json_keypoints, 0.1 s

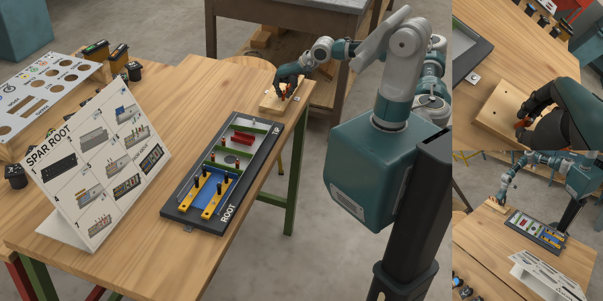R 632 -231 58, 4 3 -100, 86 52 5, 9, tips 15 33 124, 24 57 126, 6 58 126, -10 40 66, -22 39 59. Base. Camera -437 768 1013, 63 -44 -64, -58 -82 0
{"arm": {"points": [627.1, -235.4, 177.5, 619.0, -238.9, 57.0, 644.2, -223.7, 58.4], "thumb": [15.2, 33.1, 124.3], "index": [23.7, 57.4, 125.9], "middle": [6.1, 57.6, 125.7], "ring": [-9.5, 40.2, 65.9], "little": [-21.5, 39.1, 59.4]}, "base": [0.0, 0.0, 0.000]}

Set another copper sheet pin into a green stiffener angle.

{"arm": {"points": [627.1, -235.3, 177.6, 622.8, -236.5, 57.2, 640.4, -225.9, 58.3], "thumb": [15.2, 37.1, 124.3], "index": [23.7, 50.4, 124.9], "middle": [6.1, 51.6, 124.7], "ring": [-9.5, 40.2, 66.1], "little": [-21.4, 39.1, 59.5]}}
